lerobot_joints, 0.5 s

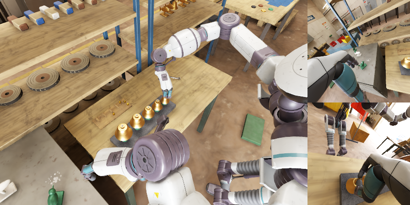R joints 124 55 -109 100 -51 74 90, 620 -229 113, -1 -2 -100, -57 82 -1, 0, tips 24 42 133, 27 70 136, 9 56 79. L joints 108 75 -44 123 75 -102 54, 593 398 437, 0 -1 -100, -97 -24 0, 119, tips 21 14 152, 30 -130 154, 6 -130 154. Torso joints 437. Base. Camera 445 544 992, 20 -61 -77, -94 -34 3
{"right_j1.pos": 124.2, "right_j2.pos": 54.8, "right_j3.pos": -109.3, "right_j4.pos": 100.2, "right_j5.pos": -50.7, "right_j6.pos": 73.5, "right_j7.pos": 90.1, "right_grip.pos": 0, "right_thumb_x.pos": 24.1, "right_thumb_y.pos": 42.0, "right_thumb_z.pos": 132.9, "right_index_x.pos": 27.1, "right_index_y.pos": 69.7, "right_index_z.pos": 136.0, "right_middle_x.pos": 9.0, "right_middle_y.pos": 55.6, "right_middle_z.pos": 78.7, "left_j1.pos": 107.7, "left_j2.pos": 74.9, "left_j3.pos": -44.3, "left_j4.pos": 123.0, "left_j5.pos": 75.4, "left_j6.pos": -101.9, "left_j7.pos": 53.7, "left_grip.pos": 100, "left_thumb_x.pos": 21.5, "left_thumb_y.pos": 13.7, "left_thumb_z.pos": 151.9, "left_index_x.pos": 29.9, "left_index_y.pos": -129.6, "left_index_z.pos": 153.6, "left_middle_x.pos": 5.8, "left_middle_y.pos": -130.1, "left_middle_z.pos": 154.5, "t1.pos": 436.7, "forward.pos": 0.0, "left.pos": 0.0, "turn_left.pos": 0.0}

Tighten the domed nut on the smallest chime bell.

{"right_j1.pos": 131.1, "right_j2.pos": 65.1, "right_j3.pos": -118.3, "right_j4.pos": 113.5, "right_j5.pos": -66.1, "right_j6.pos": 42.3, "right_j7.pos": 139.4, "right_grip.pos": 0, "right_thumb_x.pos": 25.4, "right_thumb_y.pos": 51.3, "right_thumb_z.pos": 129.6, "right_index_x.pos": 29.0, "right_index_y.pos": 59.9, "right_index_z.pos": 130.8, "right_middle_x.pos": 9.0, "right_middle_y.pos": 55.6, "right_middle_z.pos": 78.6, "left_j1.pos": 107.0, "left_j2.pos": 74.7, "left_j3.pos": -44.0, "left_j4.pos": 122.9, "left_j5.pos": 75.0, "left_j6.pos": -101.9, "left_j7.pos": 53.6, "left_grip.pos": 100, "left_thumb_x.pos": 21.5, "left_thumb_y.pos": 13.7, "left_thumb_z.pos": 151.9, "left_index_x.pos": 29.9, "left_index_y.pos": -129.6, "left_index_z.pos": 153.6, "left_middle_x.pos": 5.8, "left_middle_y.pos": -130.1, "left_middle_z.pos": 154.5, "t1.pos": 438.3, "forward.pos": 0.0, "left.pos": -0.1, "turn_left.pos": 0.0}
